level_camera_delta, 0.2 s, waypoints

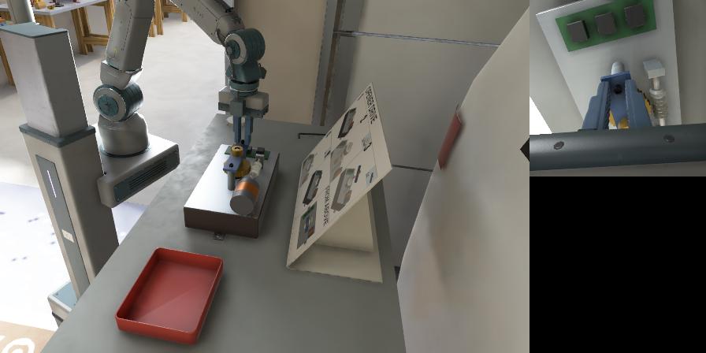R -35 436 833, -1 100 0, 94 1 -34, 16. Base. Camera 573, 2 55 83, 100 -5 0

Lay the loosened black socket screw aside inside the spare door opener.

R500499500500558500500 B500500500
